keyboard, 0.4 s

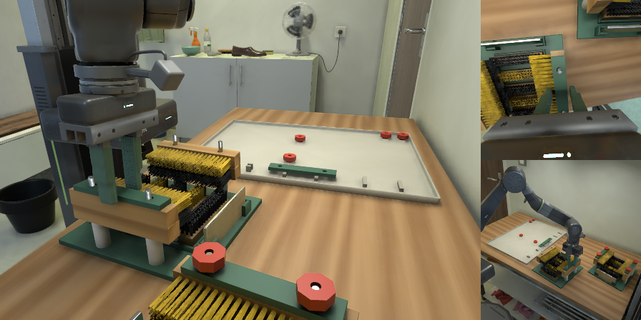R -154 192 377, -2 100 -6, -40 -6 -91, 34. Base. Camera 301, 0 38 92, 100 1 0

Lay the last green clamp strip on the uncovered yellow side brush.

> a1
